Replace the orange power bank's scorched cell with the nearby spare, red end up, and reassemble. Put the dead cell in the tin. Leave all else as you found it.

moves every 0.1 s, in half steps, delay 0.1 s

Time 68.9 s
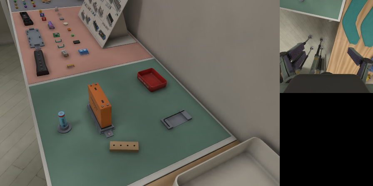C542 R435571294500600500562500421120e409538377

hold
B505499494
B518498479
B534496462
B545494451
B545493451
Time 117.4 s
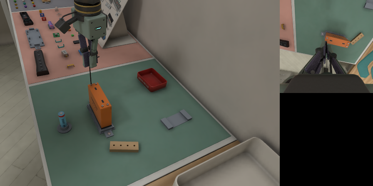C542 R472589381499600501574501432002e386542404

R495502503500384500500e492494497
R495502503500384500500e493506503
R494502501499382498500e488498499
R493502499499384498500e489504501
R494502496500382500500e492506502
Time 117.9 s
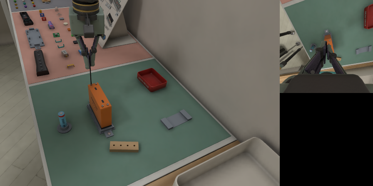C542 R470589382499600499594501533002e383538403

R496502495500382500500e494502501
R497502495500384500500e495506503
R497502495500384500500e496500500
R499502494500382500500e496504502
R501502493500382500500e498502501
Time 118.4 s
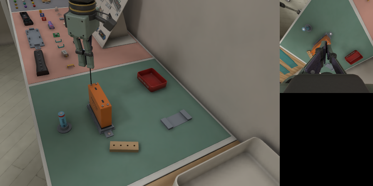C542 R469589381500600499515501599002e382539403

R502502495500384500500e500502500
R504502494502382499500e501504502
R504502494502382499500e502498499
R505502496500382500500e505502502
R506502499500384500500e504498500
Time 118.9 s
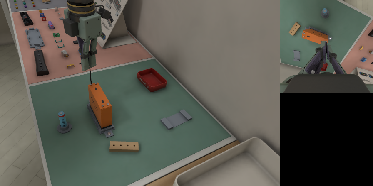C542 R469589379501600499419501558002e382539403

R508502498500384500500e507500501
R507502501500384500500e509502500
R507502501500384500500e508498498
R506502504500384500500e503482492
R506502504500390500500
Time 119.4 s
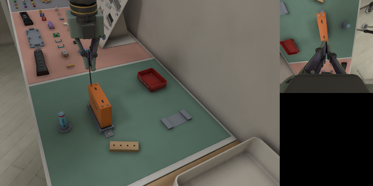C542 R471589379501600500410501455002e384539403

R504502503500430500500
R503502501502476499500
R500502500
R500502500500500500500
R500502500500504500500
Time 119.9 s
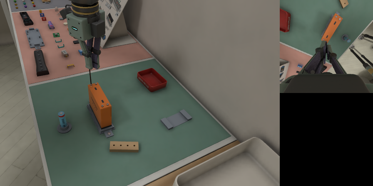C542 R472589379501600501445501416002e384534400

R500496500500514500500
R500490500500532500500
R499486498501566502500
R496486497499598503500e513540518
R497488495499612503500e518548520
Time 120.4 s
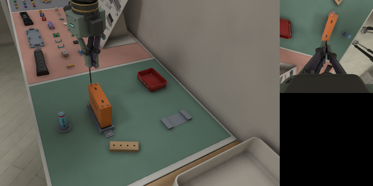C542 R471587379501600501425501434002e384536401

R499492494500616500500
R504496489500616500500
R506498484500614500500e517512503
R509500482502612499500e518504500
R512500479502612499500e520500499
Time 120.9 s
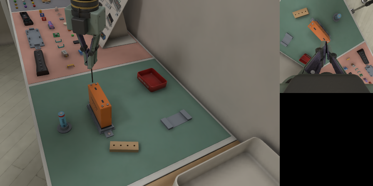C542 R472585377500600500405500532002e388545405

R516502477500614500500e528502498
R519502475500612500500e528504498
R521502474500616500500e529496495
R523500473500616500500e532506498
R524500475500614500500e530496494
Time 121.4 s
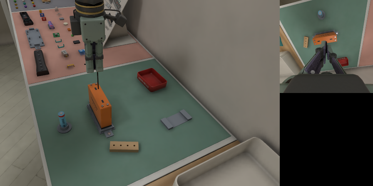C542 R476586370500600500481500598002e395546405

R524502477500612500500e531504496
R523500478500614500500e530498494
R523502478500612500500e529502495
R522502481500614500500e526500494
R519502484500616500500e522500494
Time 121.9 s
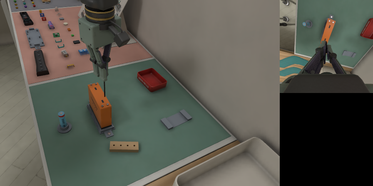C542 R483586364500600500576500564002e404546403

R515500490499612498500e521508497
R512500492499612498500e512498497
R508500494500614500500e510500497
R505498496502614499500e505492496
R505500497500614500500
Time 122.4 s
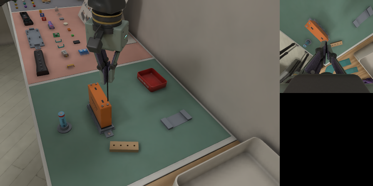C542 R486586361500600500593500464002e409546402

R504500498500608500500e505492496
R503502496500568500500
R499498498502526499500e498488496
hold
R501500502
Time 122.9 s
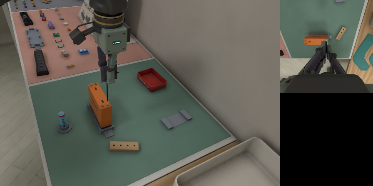C542 R487586360500600500546500411002e409545401

hold
hold
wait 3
R499506498
R497510499499500498500
R498512501
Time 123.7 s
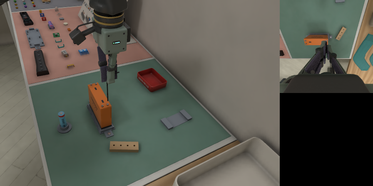C542 R487586360500600500546500411002e409545402

R498514501
R500514500
R500512500
hold
R500502500
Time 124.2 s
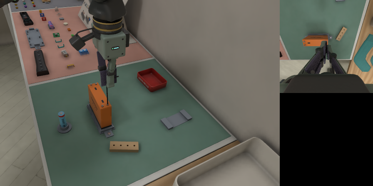C542 R487590360501600500546499411002e408547402

hold
hold
R500502500500488500500
R500502500500472500500
R499502503500438500500
R497502504500408500500e482462491
